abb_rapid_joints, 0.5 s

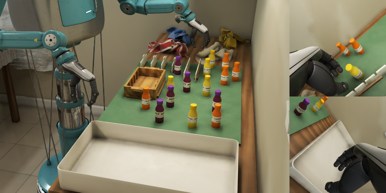R joints 14 47 -29 105 26 -58 11, 464 -327 1001, 9 -24 -97, 94 35 0, 42, tips 15 18 124, 21 75 126, 4 75 126. L joints 8 30 11 85 21 -61 12, 460 497 974, 0 0 -100, -92 -39 0, 26, tips 15 -26 124, 21 -67 125, 4 -68 125. Torso joints 508. Base. Camera 1270 -1045 1560, -53 71 -46, 80 60 0
T_ROB_R: MoveAbsJ [14.4,47.0,-28.7,104.7,25.9,-57.8,10.9], vmax, fine, tool0;
T_ROB_R: g_MoveTo 41.9;
T_ROB_R: Set_thumb [15.3,18.3,124.5];
T_ROB_R: Set_index [21.1,74.9,125.7];
T_ROB_R: Set_middle [4.2,75.5,125.6];
T_ROB_L: MoveAbsJ [8.1,30.4,10.9,84.7,21.1,-61.2,12.2], vmax, fine, tool0;
T_ROB_L: g_MoveTo 26.1;
T_ROB_L: Set_thumb [15.2,-26.3,124.3];
T_ROB_L: Set_index [21.1,-67.2,125.2];
T_ROB_L: Set_middle [4.2,-67.6,125.0];
Set_torso [508.0];
Set_base [0.0,0.0,0.0];

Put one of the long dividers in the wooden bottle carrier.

T_ROB_R: MoveAbsJ [14.5,46.9,-28.8,104.6,25.9,-57.8,10.8], vmax, fine, tool0;
T_ROB_R: g_MoveTo 42.3;
T_ROB_R: Set_thumb [15.4,18.0,124.5];
T_ROB_R: Set_index [21.0,75.1,125.9];
T_ROB_R: Set_middle [4.2,75.7,125.6];
T_ROB_L: MoveAbsJ [-2.3,27.7,15.3,82.7,32.9,-49.5,7.2], vmax, fine, tool0;
T_ROB_L: g_MoveTo 25.9;
T_ROB_L: Set_thumb [15.4,-26.0,124.4];
T_ROB_L: Set_index [21.0,-67.4,125.6];
T_ROB_L: Set_middle [4.3,-67.7,124.9];
Set_base [-0.1,0.1,0.0];
